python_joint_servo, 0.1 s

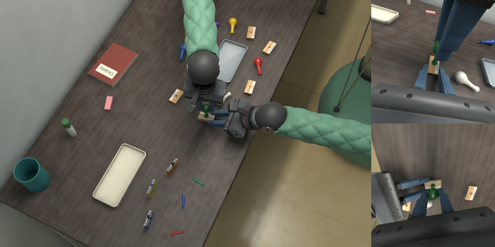R joints -27 103 25 109 100 -84 -164, 640 -604 855, 0 0 -100, 15 -99 0, 27. L joints 85 -12 -95 77 -93 28 -2, 642 -580 799, 0 -84 -55, -100 0 0, 24. Torso joints 463. Camera 1245 -334 2022, -40 -23 -88, -37 93 -8
right.servo_j([-0.470, 1.802, 0.433, 1.900, 1.738, -1.459, -2.870])
right.gripper.move(0.027)
left.servo_j([1.486, -0.203, -1.655, 1.347, -1.620, 0.486, -0.032])
left.gripper.move(0.024)
torso.move(0.463)

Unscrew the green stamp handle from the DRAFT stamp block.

right.servo_j([-0.484, 1.795, 0.452, 1.899, 1.735, -1.466, -2.866])
right.gripper.move(0.024)
left.servo_j([1.485, -0.203, -1.654, 1.347, -1.619, 0.487, -0.033])
left.gripper.move(0.001)
